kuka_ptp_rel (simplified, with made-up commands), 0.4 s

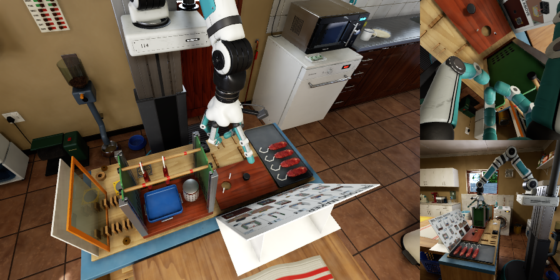R joints -11 33 107 -5 37 104, 584 92 293, 6 -4 -100, 2 -100 4, 14, tips 0 -15 132, 112 -36 129, 9 12 133, -9 12 133, -113 -37 129. Torso joints 987. Base. Camera 940 -98 757, -60 25 -76, 35 94 4

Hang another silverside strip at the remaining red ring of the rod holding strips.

PTP_REL {A1 -8.23, A2 6.76, A3 -0.96, A4 -0.22, A5 -5.22, A6 6.55}
GRIP(13.5)
